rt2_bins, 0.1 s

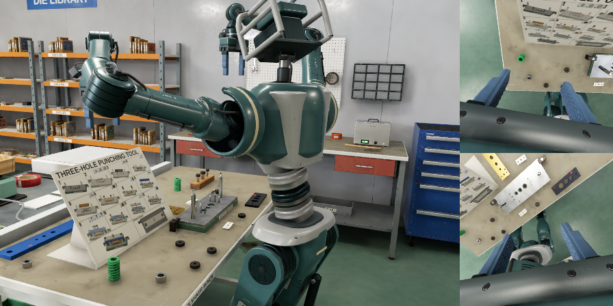R 353 -167 548, 0 0 -100, -7 -100 0, 73. L 350 386 410, -1 1 -100, 14 -99 -1, 79. Base. Camera -595 982 561, 63 -75 -21, -77 -64 2

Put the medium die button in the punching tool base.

0 137 121 109 128 128 123 163 139 143 117 128 128 121 153 128 128 128
